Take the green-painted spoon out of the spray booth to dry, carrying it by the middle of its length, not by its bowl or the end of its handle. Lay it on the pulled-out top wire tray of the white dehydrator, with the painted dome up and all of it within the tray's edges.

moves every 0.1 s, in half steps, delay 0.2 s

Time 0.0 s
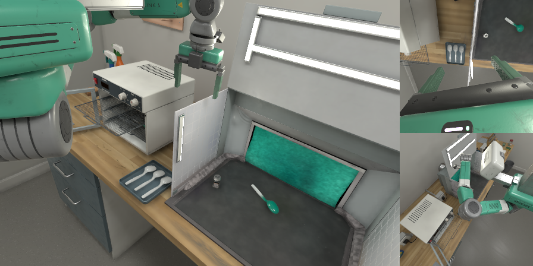C533 R505569413497600508592506462110e422524416

hold
R508498497
R522496489503496499500
R541492480505492498500
R557490471508488497497
R575492464511484494500e575490500
R589496456516480492488e594494497
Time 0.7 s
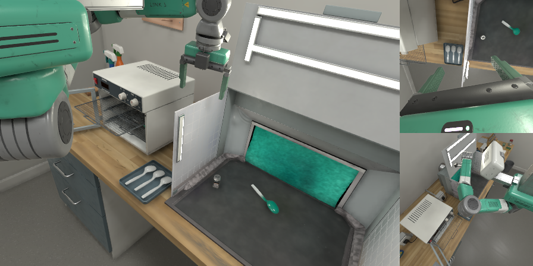C533 R511568410497599510594506466110e426522416

R595502452520476493500
R593510451523472492488
R585518455525470493500
R580528457526470495487e604480462
R577536460525470497500e606488457
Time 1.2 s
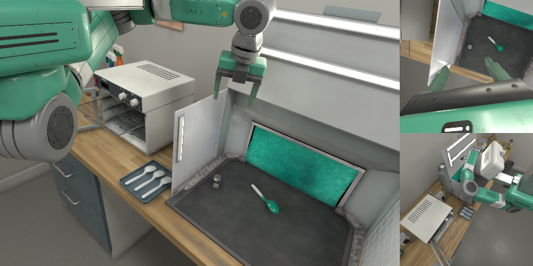C533 R531568400499597523599505484084e449519414

R571544462525470497486e605500454
R566554464523470496500e604512451
R563562467522470498489
R559574472523470501500
R555582477521470502495
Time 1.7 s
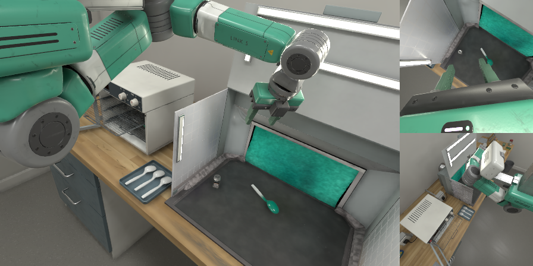C533 R551579389491589544599502514048e476518403

R548590483518472503500
R541590489514474503500e571564453
R531582498512480503500e555556460
R523570503508484501500e537548472
R511546504
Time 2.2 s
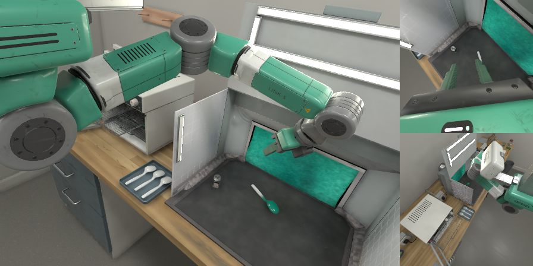C533 R564600385477581554592501538041e500531391

R504522501502496501500
hold
hold
hold
R504516506
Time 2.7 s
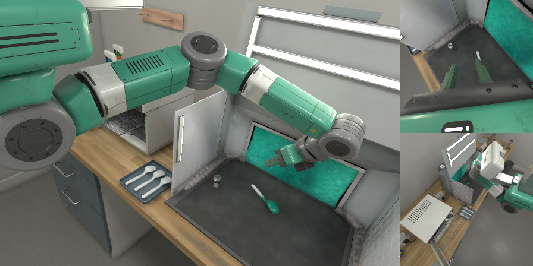C533 R566607385473579555590500544041e505538386

R510534508
R514556514
R517570518503500499500
R518590525503498499500e518552483
R518604529
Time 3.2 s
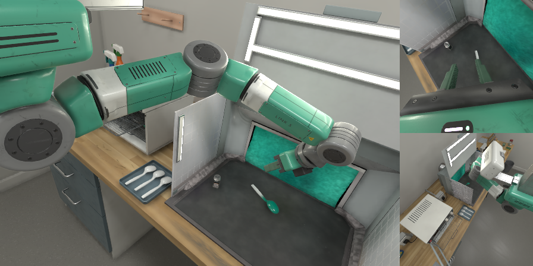C533 R568615387473579555590501544041e507543386

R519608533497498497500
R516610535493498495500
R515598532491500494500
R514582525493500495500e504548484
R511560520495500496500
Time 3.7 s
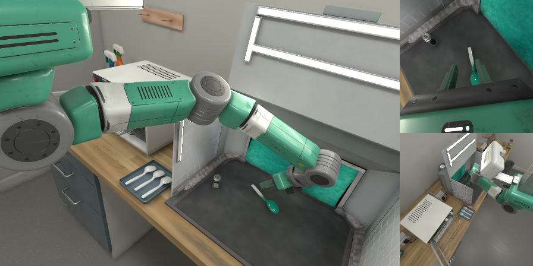C533 R572641395473581552589500546041e510559382

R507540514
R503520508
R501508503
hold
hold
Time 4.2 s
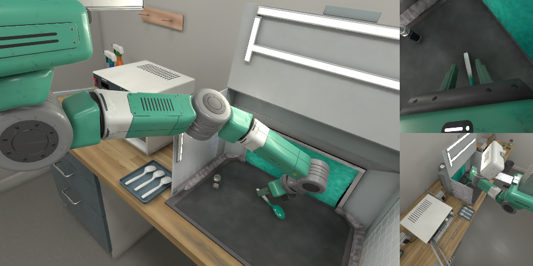C533 R574653399474583550589500546041e511569378

hold
R508500490498500499492
R515498480
R522498468
R528500464498498499500
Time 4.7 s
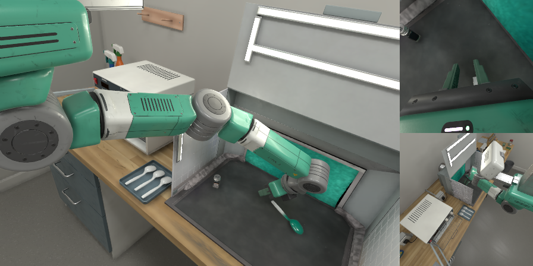C533 R575653398474583550589500546034e511569378

R529504460
R529508460
R522512468498500499500
R515514480
R507508492
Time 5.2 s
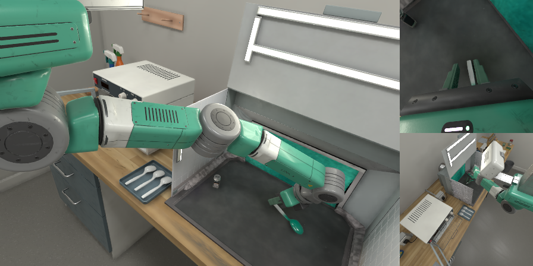C533 R581653389474584548588500547033e516572367

R503502497
hold
hold
hold
R503502499
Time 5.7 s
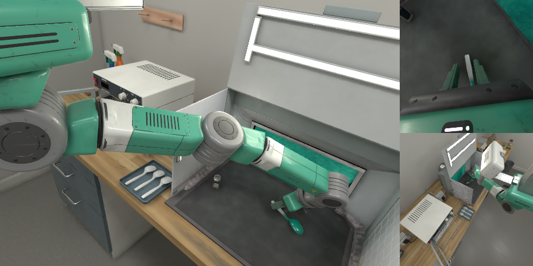C533 R583655387474584548588500547033e517575362

R504504495
R506504490498502499500
R506504490
R506504490498504499500
R506504490498504499500
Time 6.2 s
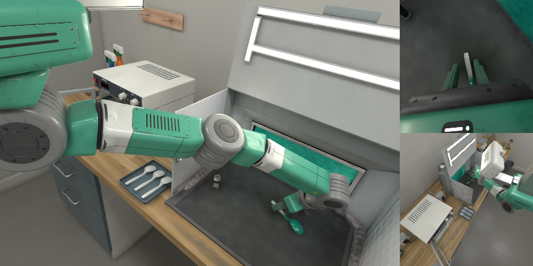C533 R584656385475584547589500546033e518576360

R508504490498502499497
R508504490498502499500
R506504490498502499497
R506504491499502497500
R506504490499502497497
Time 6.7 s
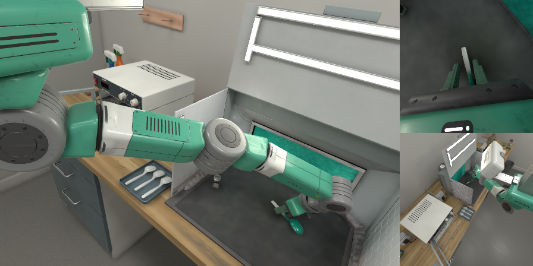C533 R586657383477585547590500544029e518577357

R508504490498504499500
R507504492
R505508493498502499500
R501510496
R501510498
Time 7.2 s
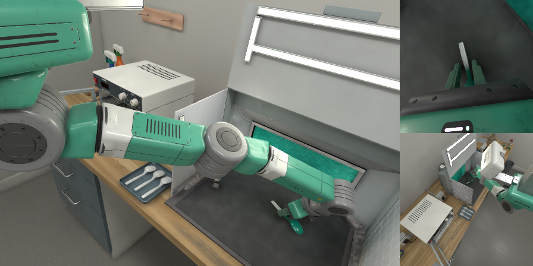C533 R588658381478586546591500542026e519578355

R500500500500500500497
hold
hold
hold
hold
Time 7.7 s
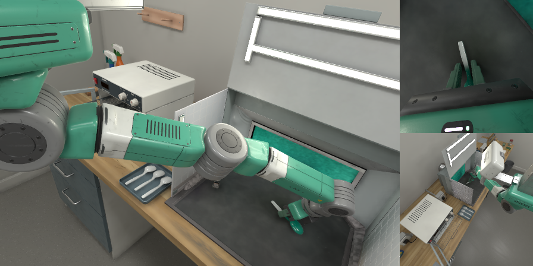C533 R588658380479586546591500542023e519578354

hold
R501500498500500500485
hold
hold
hold
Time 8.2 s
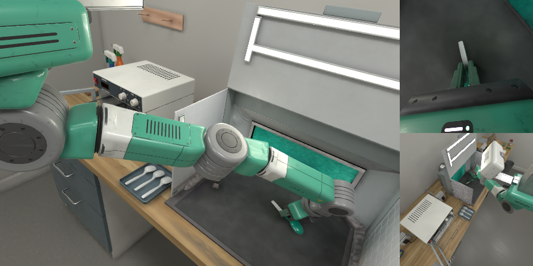C533 R588658380479586546591500542010e519578354

R499500502500500500497
hold
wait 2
R501494498
R500486500
R500474500
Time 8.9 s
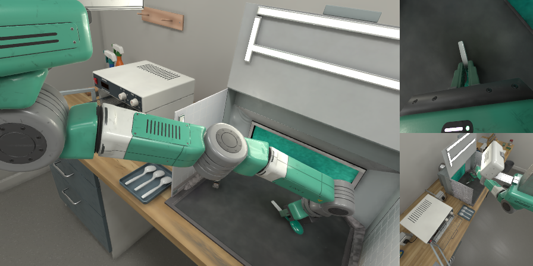C533 R588658380479586546591500542009e519578354

R500464500
R500456500
R500454500
R499460502
R500472500
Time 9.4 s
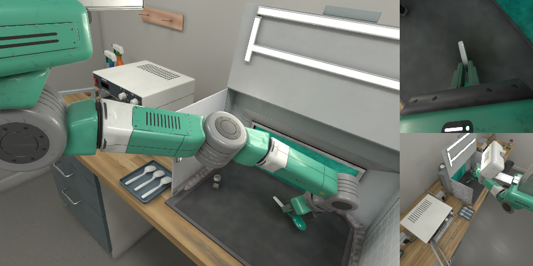C533 R588651380479586546591500542009e518573360

R500486500
hold
R498500499
hold
hold
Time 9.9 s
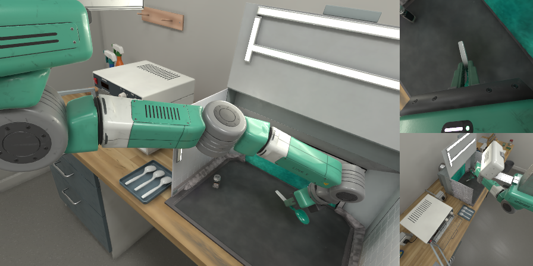C533 R588645380479586546591500542009e518569363

R494486500
R486468498
R475448503e482452555
R466432504e477438562
R457416506498504499500
R449404508497508501500
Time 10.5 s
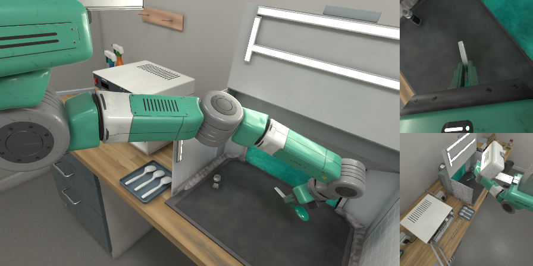C533 R585639380479586546591500542009e516564370

R445398514499514502500
R446398517499516502500e446422564
R443398522497520501500e439418561
R442400526497522501500e431422558
R442400531497524501500e426428554
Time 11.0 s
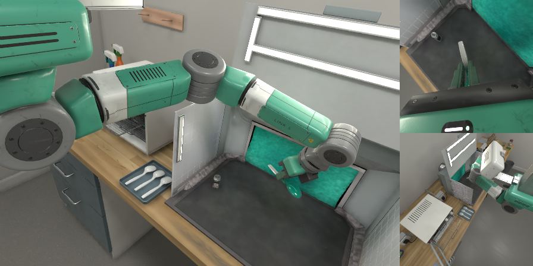C533 R573616382484587547594499533009e505545388

R442402537497524501500e420430549
R442408541497526501500e415436545
R438410546497526501500e407438542
R438416553499526502500e403444538
R436422556499524502500e399470541
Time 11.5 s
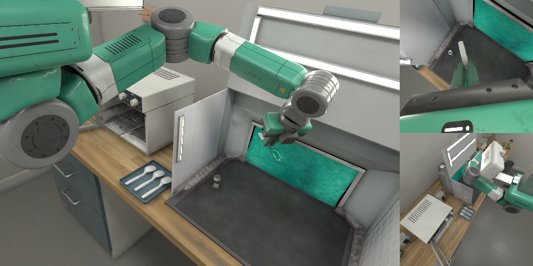C533 R560594389493588548599500515009e485527402

R433428564497524501500e396494544
R427436568497522501500
R422446570497520501500
R418456570500516500500
R411472570500512500500e382496515
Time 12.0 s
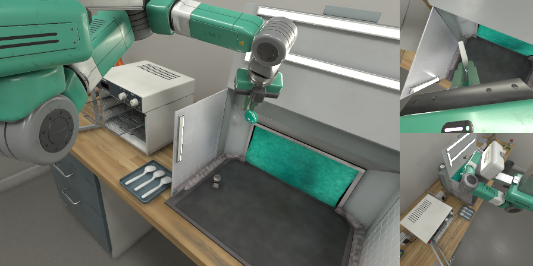C533 R543574403504588547600500493009e459520412

R407484566
R399494558499502502500
R395504552e384518498
R391512545e381520491
R388518537e382524482
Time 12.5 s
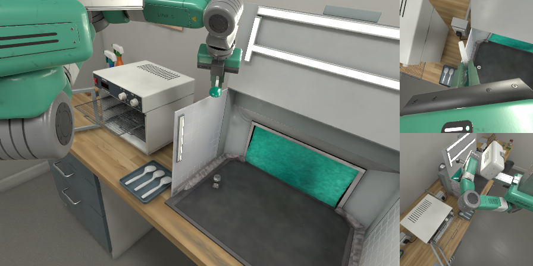C533 R518565421509589545598500482009e429520416

R388522530e383530474
R388524526e384534466
R388528522e385536458
R387528517e384528445
R386528514e391522432
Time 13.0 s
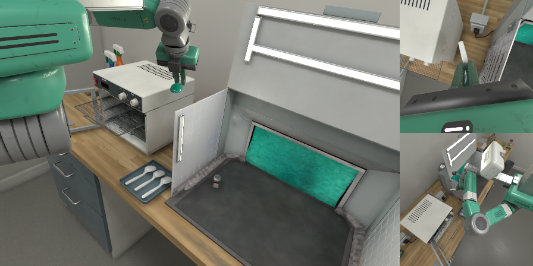C533 R490570430509589545598500481009e399527410

R387530513502500501500e393532424
R387532513e399542418
R387534513
R388534511
R387534513502500501500
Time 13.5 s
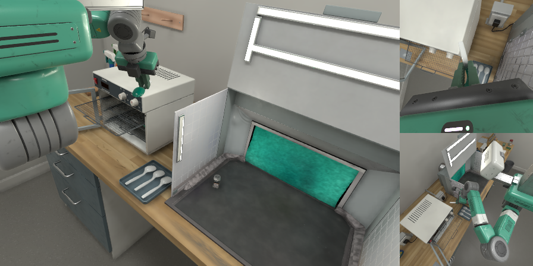C533 R464577434509588546598500481009e371536393

R389536513e435554400
R391538519503498499500e449546402
R393542524
R396548529502500501500
R406554542502500501500
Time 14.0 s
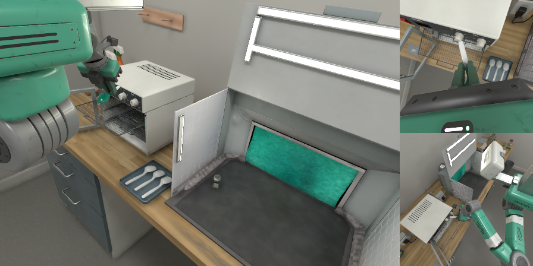C533 R433586437509588547598500481009e353550368

R418560553
R442564569502500501500
R467568582
R498566590
R522562591502498501500
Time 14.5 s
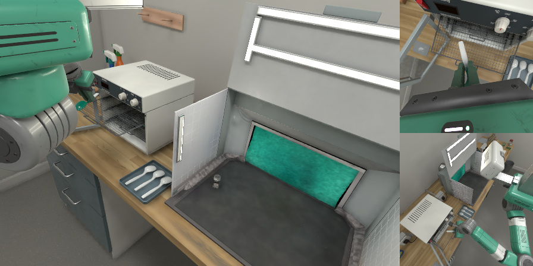C533 R410601449510587548598499481009e349563356

R535552579e534518576
R538542565
R534528548
R527518535
R517508518
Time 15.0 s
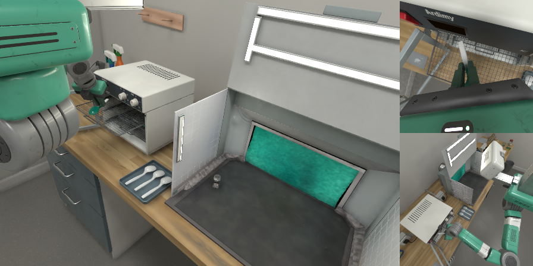C533 R413615467509587548598500482009e356569372

hold
hold
hold
R499500502
R500504500
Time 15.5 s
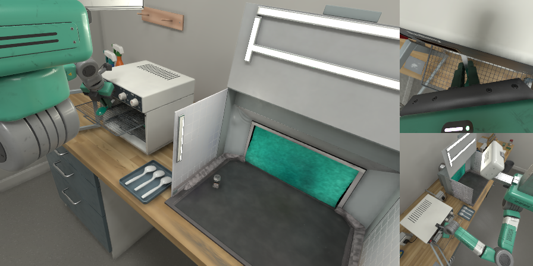C533 R417618473509587549598500482009e359571377

R500510500
R498512499503500499500
R498512499
R501512498
R500512500
R500510500
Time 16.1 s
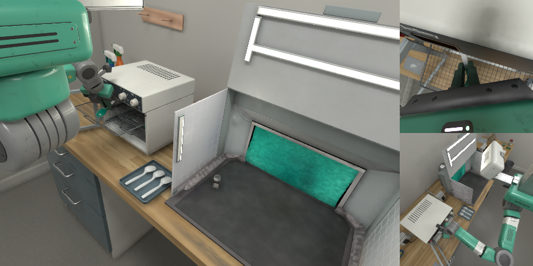C533 R417620473509586550598500482009e358572376

R500508500
R500500500
hold
hold
hold
hold
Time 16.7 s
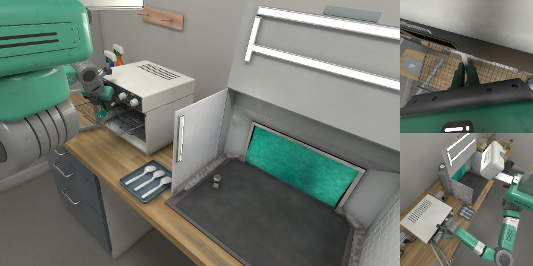C533 R417622473509586550598500482009e359573375

hold
R500500500500500500516
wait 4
R499492497
R499480493
R497464486
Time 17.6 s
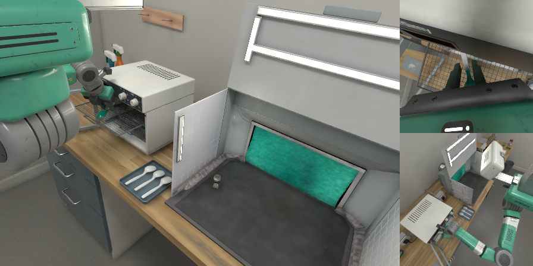C533 R417622473509586550598500482025e359573375

R495454476500500500509
R492444462
R491436449500500500521
R489434442
R487436436498500499515
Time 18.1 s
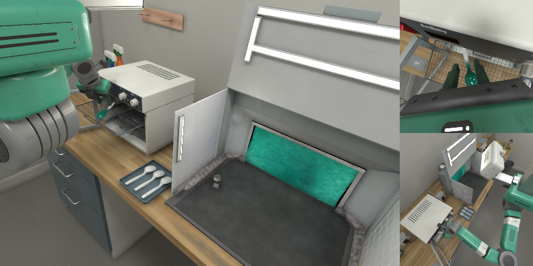C533 R416614469509586550598500482034e356569372

R488444439
R491454447
R492466460
R495478474500502500500
R497488486
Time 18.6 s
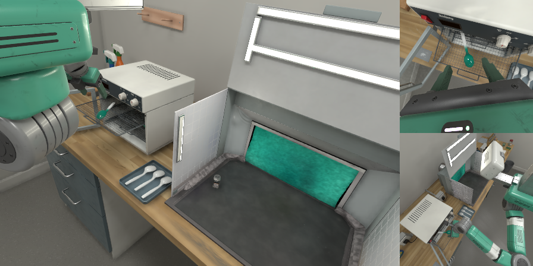C533 R413597453509586550598500482070e350562361

hold
R500500500
hold
hold
hold
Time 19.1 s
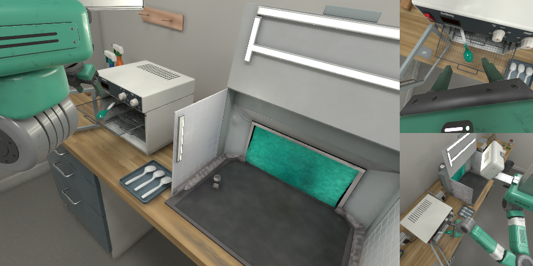C533 R413594450510586550598500481070e349560358

hold
hold
hold
hold
hold
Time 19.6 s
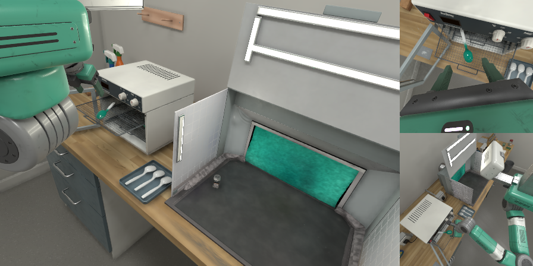C533 R413594450510586550598500481070e349561358

done
